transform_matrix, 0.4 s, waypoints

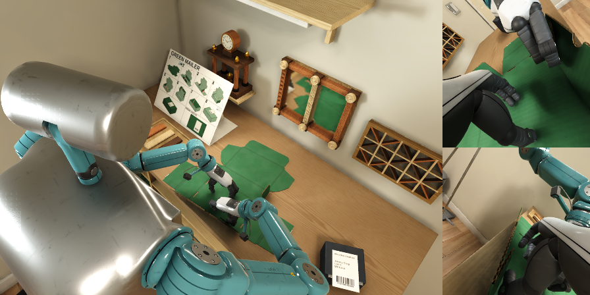R 363 -30 29, -1 26 -97, -5 96 26, 30, tips 16 16 107, 16 77 108, 6 44 74. L 448 37 17, 1 0 -100, -35 94 0, 56, tips 15 -9 124, 21 -81 125, 4 -79 125. Base. Camera -79 -398 1000, 53 44 -73, 64 -77 0
right matrix: -0.999 -0.054 -0.008 0.363 -0.054 0.964 0.260 -0.030 -0.007 0.260 -0.966 0.029; gripper: 0.030; thumb: 0.016 0.016 0.107; index: 0.016 0.077 0.108; middle: 0.006 0.044 0.074
left matrix: -0.936 -0.351 0.007 0.448 -0.351 0.936 0.001 0.037 -0.007 -0.002 -1.000 0.017; gripper: 0.056; thumb: 0.015 -0.009 0.124; index: 0.021 -0.081 0.125; middle: 0.004 -0.079 0.125
base: 0.000 0.000 0.000

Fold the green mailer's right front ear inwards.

right matrix: -1.000 -0.022 -0.005 0.392 -0.022 0.969 0.245 -0.048 -0.001 0.245 -0.970 0.075; gripper: 0.029; thumb: 0.016 0.016 0.106; index: 0.016 0.077 0.107; middle: 0.007 0.044 0.074
left matrix: -0.937 -0.349 -0.002 0.444 -0.349 0.937 0.002 0.039 0.001 0.002 -1.000 0.004; gripper: 0.054; thumb: 0.015 -0.012 0.124; index: 0.021 -0.081 0.126; middle: 0.004 -0.081 0.125
